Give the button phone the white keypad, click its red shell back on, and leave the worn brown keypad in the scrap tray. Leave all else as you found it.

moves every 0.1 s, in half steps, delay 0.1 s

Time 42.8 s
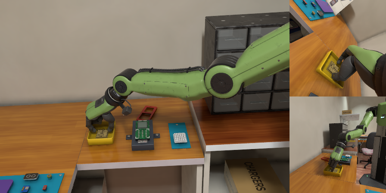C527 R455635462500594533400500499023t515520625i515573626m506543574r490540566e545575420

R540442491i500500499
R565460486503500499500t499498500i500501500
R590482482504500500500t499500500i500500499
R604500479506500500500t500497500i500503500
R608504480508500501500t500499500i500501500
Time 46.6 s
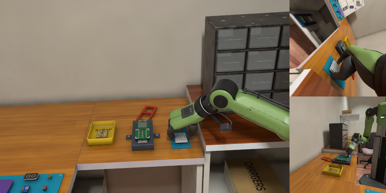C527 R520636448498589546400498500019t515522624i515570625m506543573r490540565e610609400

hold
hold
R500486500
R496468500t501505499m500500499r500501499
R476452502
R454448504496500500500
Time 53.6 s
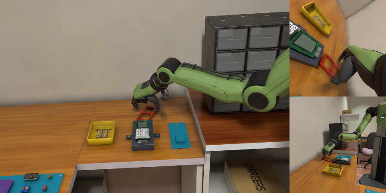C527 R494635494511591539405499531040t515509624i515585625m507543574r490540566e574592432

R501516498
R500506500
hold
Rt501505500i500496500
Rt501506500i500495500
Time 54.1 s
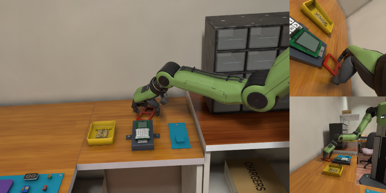C527 R494638494511592537405499532040t514508624i515585625m507543574r490540566e573591432

hold
Ri500495500
Rt501504500i500495500
Rt501504500i500495500
Rt501504500i500495500
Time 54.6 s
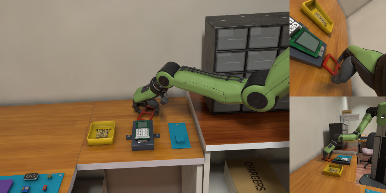C527 R494638494511592537405499532033t514513624i515577626m507543574r490540566e573591432

Rt501505500i500495500
Rt501502500i500498499
Rt502505500i501496499m500500498r500500498
Rm500500497r500500497
Ri501495500m500500497
Rm500500497r500500497
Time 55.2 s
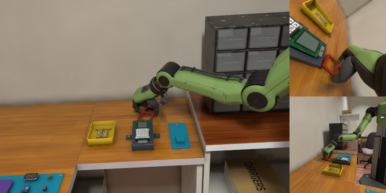C527 R494638494511592537405499532031t514513624i515575625m507543571r490540563e573591432

hold
hold
R500492500m500501498r500501499
R501476498
R500448496503500499500
R498432482503496499500t500506500
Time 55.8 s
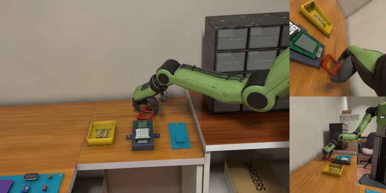C527 R494635494512592537405499532031t515513624i515575626m507544568r490541561e574592432

R494446449503488499500
R491474416503478499500
R488492400503474499500
R488498395500474500500
R489500398498474499500
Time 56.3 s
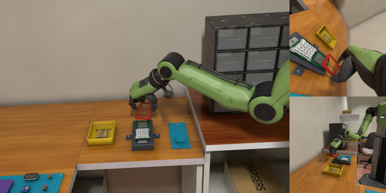C527 R491625476505591541401499516030t515514625i515575626m507544568r490541561e576596424

R489502404498476499500t499505499
R492512431498482499500
R494520459500490500500
R496514482499496502500
R498506493
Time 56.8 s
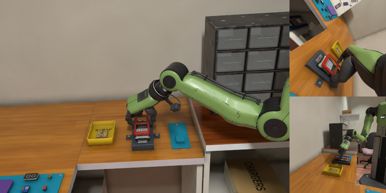C527 R489628457499591541400499500031t514514624i515575626m507544568r490541561e577601411

hold
hold
R498504499498500495500
R497506501495500492500
R497508501495502492500
R497508501496502494500
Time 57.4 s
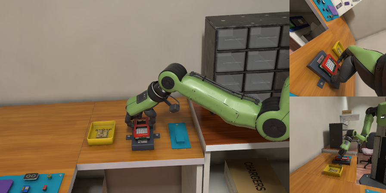C527 R489629457501592539400502500031t514514624i515575626m507544568r490541561e575601411

R500506500498500495500
R500506500499500497500
R502504501
hold
R504500500
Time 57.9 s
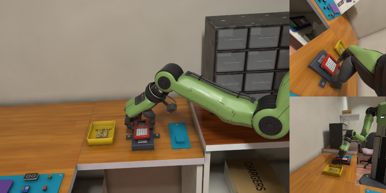C527 R489631457505593537400505501031t514514624i515575626m507544568r490541561e574600411

R504498500
R502500501502500501500
R502502501501500503500t501503500i500495499
R503502499501500503500t501503500i500494499
R504502495500500504500
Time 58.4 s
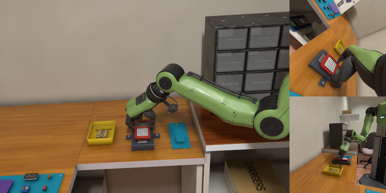C527 R489631457504593538400504501026t514517624i515574625m507544568r490541561e575600411

R503504497502500505500
R502504501502500505500
R502506501503500503500
R501508498503500503500
R501508498501500503500t501500501i500498500m500499502r500500501
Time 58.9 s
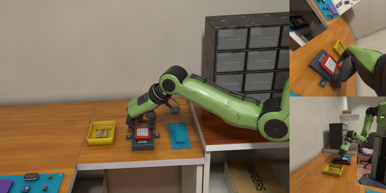C527 R489631457500592540400500501025t514518624i515574625m507544568r490541561e577601410

Rt501497500i500503500m500499504r500499504
Rt501494500i500507500m500500506r500499505
Rt502494500i500507500
Rt502495501r500500502
hold
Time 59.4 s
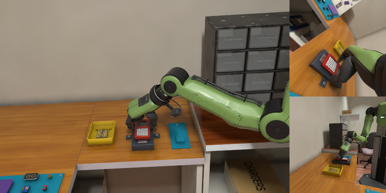C527 R489631457499592540400499501033t514513624i515580625m507544574r490540565e578602410

Rt501500500
Rt500501500
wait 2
R502486501502498501500
R504474501504498501500t500504500i500496500
R504482501t500512500i500488500
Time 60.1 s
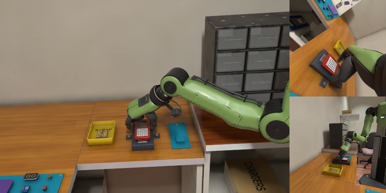C527 R489631457499591541400499500035t515512625i515581625m507544574r490540566e578602410

R500494500i500488500
R500500500t500503500i500499500
Rt501510498i502489498m500500499r500500499
Rt500502500i500497500m499500500r500500501
Ri500498500r500500501
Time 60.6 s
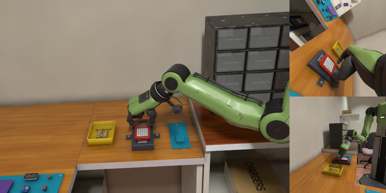C527 R490628457498591541400498500020t515523624i515571625m507544574r490540566e578602410

Rt500513497i501487497m500500499r500500499
Rt499500500i500499500m500500501r500500499
R500504500t500499500i500502500
R500510500i499508502m500500501r500500501
R500514500
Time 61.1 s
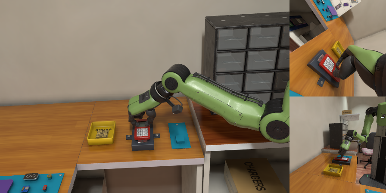C527 R490628457498591541400498500010t515529624i516564625m506544574r490540565e578602410

R500514500
R500518500t500499501
R500524500
R500528500
R500530500
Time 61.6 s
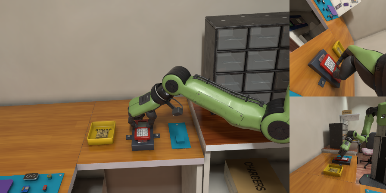C527 R490629457498591542400497500014t514526624i515566625m506544575r490540566e578602410

R500532500t503499500i499503500
R502530501t505499500
R502530501i500504501
R502528501t507498501i500504501
R502516501
R502506501t508493501i500510501
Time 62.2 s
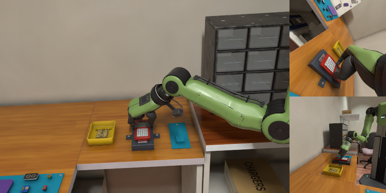C527 R489630457497591542400497500014t511526624i515566625m506544574r490540566e579602410

R500496500t509482501i500520500
R501490498t508477500i500525499
R503490499t504482500i500511500
Rt497496499i500499500
R500498500t495503500
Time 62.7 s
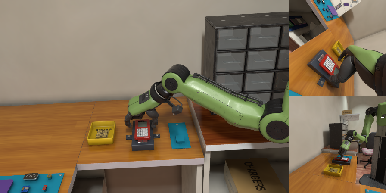C527 R490628457498591541400498500045t521506624i515589625m506544574r490540566e578602410

Rt496505500
Rt498503500
hold
R500502500
R500510500t499500500
